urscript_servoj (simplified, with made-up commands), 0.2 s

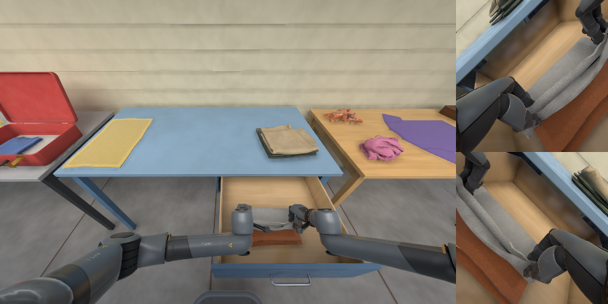R joints 25 79 -81 110 3 -28 84, 427 -301 698, -12 -2 -99, 98 17 -12, 4, tips 16 31 125, 24 50 125, 6 53 126, -13 48 121. L joints 32 19 -81 92 3 -70 81, 430 -81 697, -11 1 -99, -98 17 11, 5, tips 16 -28 125, 24 -50 125, 6 -50 125, -13 -47 121. Torso joints 657. Base. Head 0 43. Camera 133 0 1417, 73 0 -68, 0 -100 0
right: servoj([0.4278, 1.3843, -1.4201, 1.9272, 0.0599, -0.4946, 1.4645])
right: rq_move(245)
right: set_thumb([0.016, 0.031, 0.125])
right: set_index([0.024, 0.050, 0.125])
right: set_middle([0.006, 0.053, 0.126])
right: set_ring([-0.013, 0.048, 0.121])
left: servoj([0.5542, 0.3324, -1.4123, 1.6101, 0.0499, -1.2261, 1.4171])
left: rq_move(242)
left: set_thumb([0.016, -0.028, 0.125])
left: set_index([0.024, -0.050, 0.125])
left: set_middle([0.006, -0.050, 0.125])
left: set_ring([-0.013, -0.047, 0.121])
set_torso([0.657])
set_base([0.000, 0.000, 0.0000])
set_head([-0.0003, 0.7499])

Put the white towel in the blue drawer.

right: servoj([0.4326, 1.3821, -1.4288, 1.9282, 0.0728, -0.5007, 1.4554])
right: rq_move(255)
right: set_thumb([0.020, 0.067, 0.111])
right: set_index([0.022, 0.033, 0.117])
right: set_middle([0.006, 0.041, 0.120])
right: set_ring([-0.012, 0.048, 0.121])
left: servoj([0.5497, 0.3344, -1.4109, 1.6106, 0.0588, -1.2226, 1.4131])
left: rq_move(255)
left: set_thumb([0.021, -0.066, 0.111])
left: set_index([0.022, -0.032, 0.116])
left: set_middle([0.006, -0.041, 0.120])
set_base([0.000, 0.000, 0.0002])
